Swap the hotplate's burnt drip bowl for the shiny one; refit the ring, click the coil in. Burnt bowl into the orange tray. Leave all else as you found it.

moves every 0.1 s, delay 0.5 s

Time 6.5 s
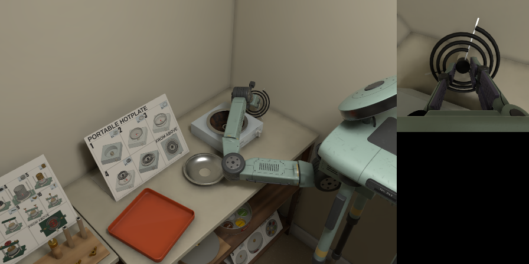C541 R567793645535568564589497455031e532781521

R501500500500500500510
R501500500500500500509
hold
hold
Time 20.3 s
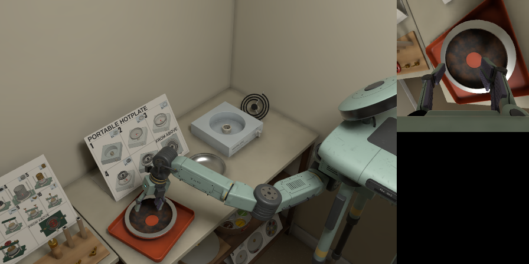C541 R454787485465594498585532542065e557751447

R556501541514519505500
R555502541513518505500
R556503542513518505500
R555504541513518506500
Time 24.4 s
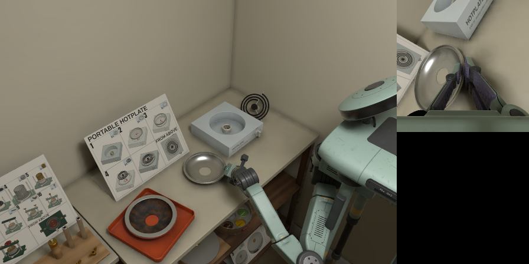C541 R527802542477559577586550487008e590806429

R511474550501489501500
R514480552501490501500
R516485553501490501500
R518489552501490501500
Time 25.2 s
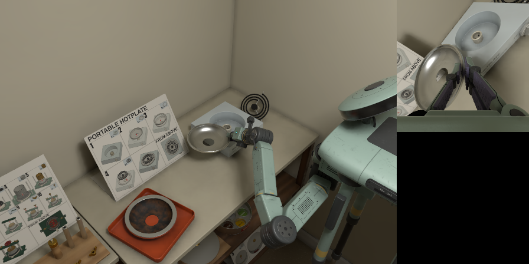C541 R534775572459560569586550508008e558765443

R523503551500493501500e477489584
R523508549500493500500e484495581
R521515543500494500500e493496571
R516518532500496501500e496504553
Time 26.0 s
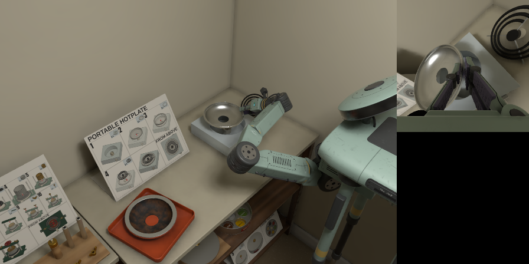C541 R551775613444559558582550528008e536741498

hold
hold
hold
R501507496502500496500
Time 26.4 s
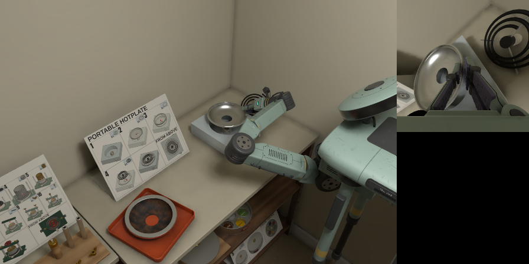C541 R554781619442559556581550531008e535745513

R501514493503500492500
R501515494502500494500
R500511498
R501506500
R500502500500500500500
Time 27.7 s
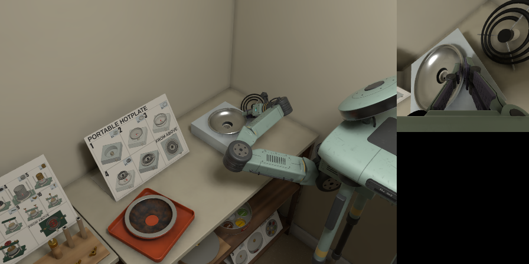C541 R554787618447562558585542532008e533752510

hold
hold
R504493502
R506485501500500500505
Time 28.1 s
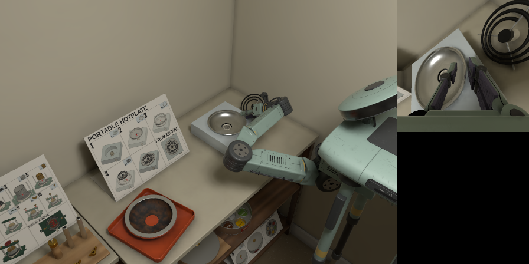C541 R554786617447562558585542532026e533752510

R497478490502497500500
R482478476503493499500
R469484461505489498500
R462491452506487498500
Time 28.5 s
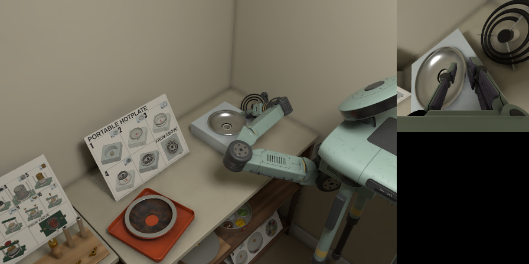C541 R555786618447562558585542532026e533752510

R459495448507485498500
R459497447507484498500
R460499446507484498500
R460500445507485499500
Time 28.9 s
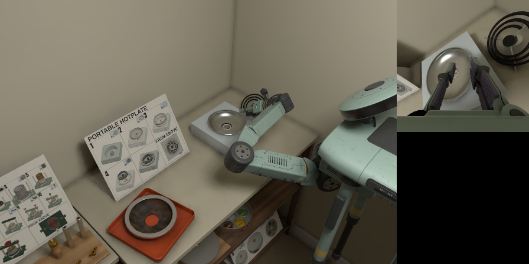C541 R551778611444561556583540539032e533749506

R461500446507485499500
R461501445507484498500
R462502445507483498500
R462502443508483498500
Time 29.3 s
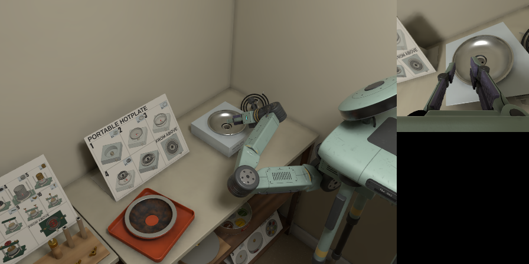C541 R534776589434557549573533560032e536755482

R463502444508483498500
R464503443507483498500e530521467
R465504443507483498500e530517471
R466504442508483498500
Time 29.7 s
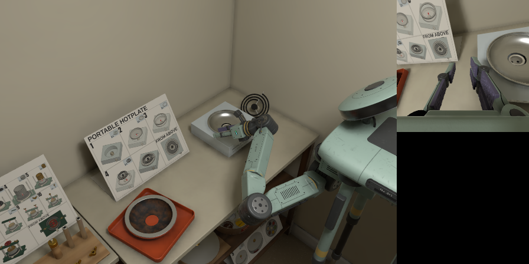C541 R517776566426554540559523577032e545765459

R466504441508483498500
R468504442508483498500
R468505440508482498500
R469506439508481498500
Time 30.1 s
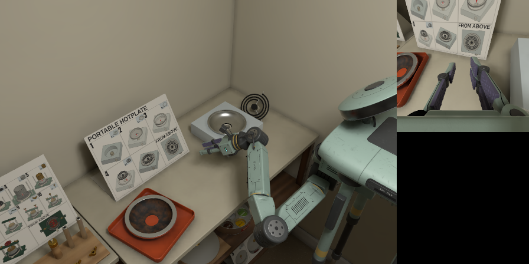C541 R502777543420553527539512591032e557775443

R470507439508481498500
R472507441508482498500e513509494
R472507440509482498500e511507495
R474509440509481498500e507505497
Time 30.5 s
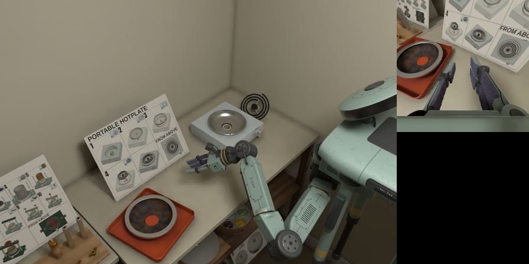C541 R488779518417553514516500599032e569783434

R474511438509481498500
R476513439508481497500
R480515447507483498500
R484516457506486499500
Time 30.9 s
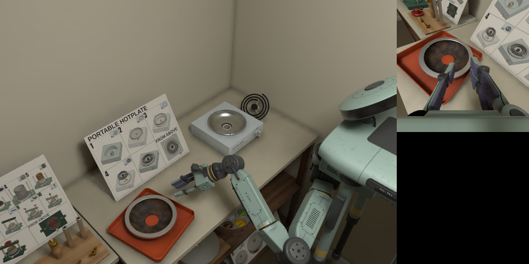C541 R474782490417556497486486598032e576790430

R491512475504492499500
R496507490501496500500
R499503499
R500502501500500500500
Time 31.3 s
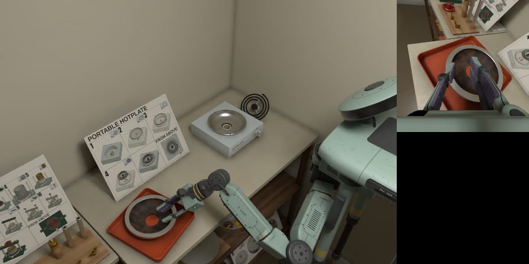C541 R465787467422560484463476590032e578792430

hold
R500500500
hold
hold
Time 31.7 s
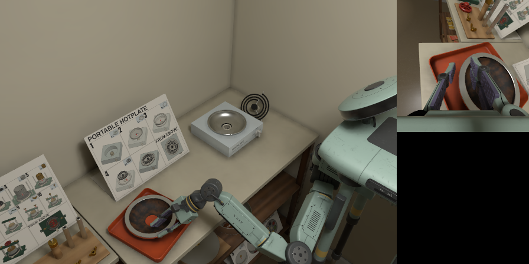C541 R461791458424562478453472584032e578794431

R500508502
R500515504
R499517504499499500500
R499512502
R500510501500500500500
R500508500
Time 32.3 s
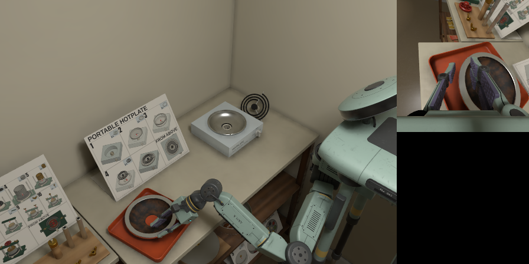C541 R461792458424562479454472584032e578794431

R500505500
hold
hold
R500500500500500500468
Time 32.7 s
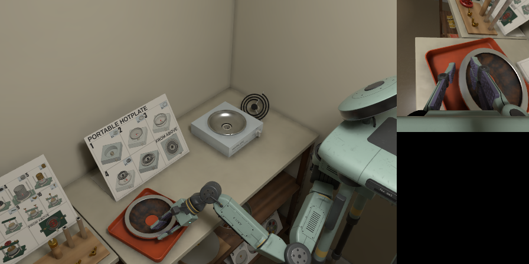C541 R461798459424562478453473584032e578798432

hold
hold
hold
hold
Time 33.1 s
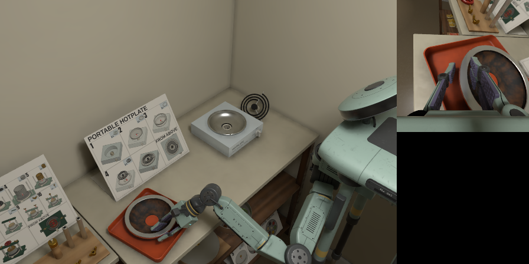C541 R461800459424562478453473584032e579799432

hold
hold
hold
hold
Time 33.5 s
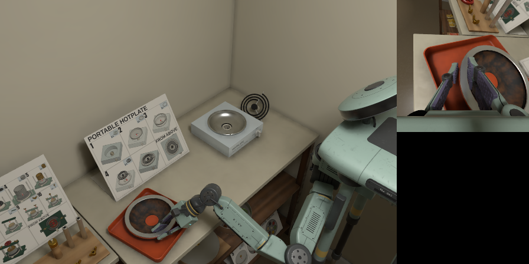C541 R461800459424562478453473584017e579799432

hold
R501486502
R504472507500501500500
R514464524500504500500
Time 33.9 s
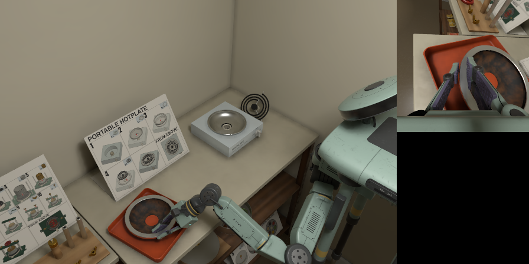C541 R461800459424562478453473584016e579799432

R523467541500507500500e495482498
R529471552500509500500e494483499
R530476555500509500500
R531480558501510500500
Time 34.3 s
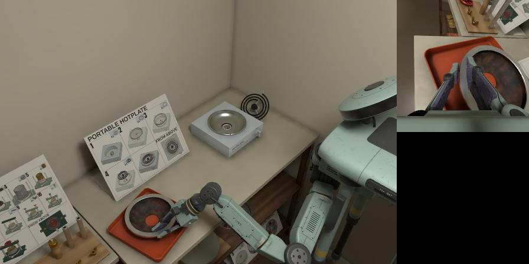C541 R461796460424562478453473584016e578798432

R531482558501510500500
R531484560501511499500
R530485560500510499500
R530487560500510500500
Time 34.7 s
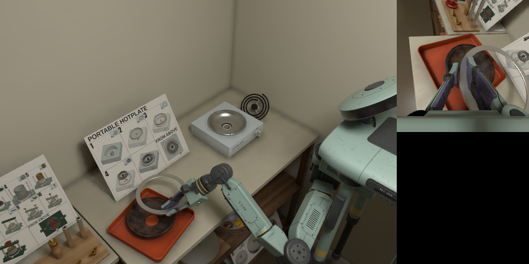C541 R471783477422561486462473589016e576791431

R530487562500511500500
R528489560501512500500e477477518
R528490562501512499500
R528491562500512499500
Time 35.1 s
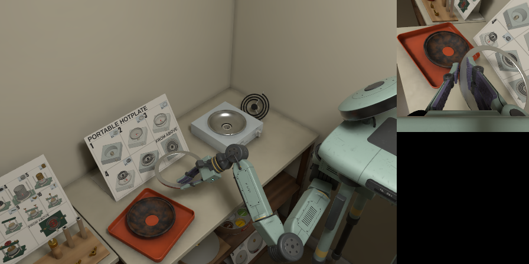C541 R484776501421562497475473593016e570786434

R527493562500512500500e475472528
R526495562501512500500e477472530
R525497562501512500500e475481536
R525500564501513500500
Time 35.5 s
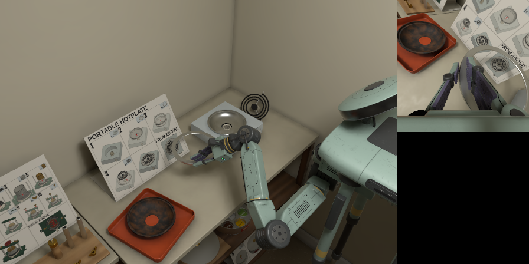C541 R497771526422561509490473596016e559778441

R524505564500514500500
R522511562500513500500
R519519558501512500500
R514529544501510500500
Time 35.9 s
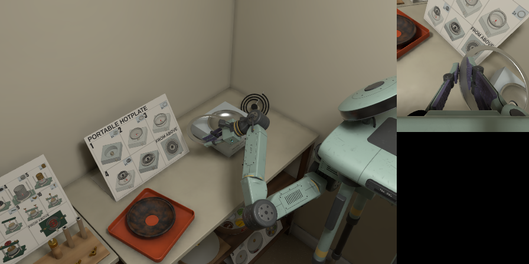C541 R508768552424562522506473596016e548767454

R509533529501507500500
R505525514501504500500
R502512504
R500505500
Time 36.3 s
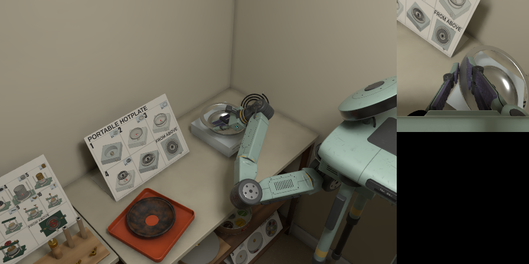C541 R518771578430562535523474594016e538762472

hold
hold
hold
R500508499500500499500
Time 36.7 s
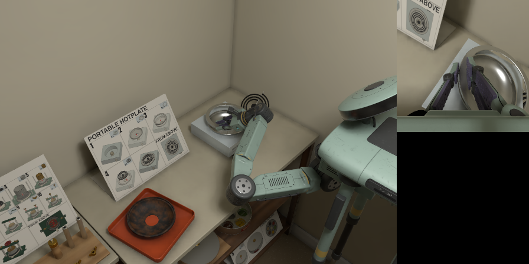C541 R521782589433562541531473591016e534767481

R501517498
R501517499
R500511499
R500506499
hold
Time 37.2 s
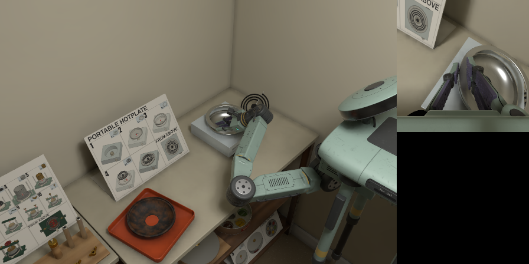C541 R521783589433562541531473591016e534768481

R500500500
hold
R500500500500500500514
hold
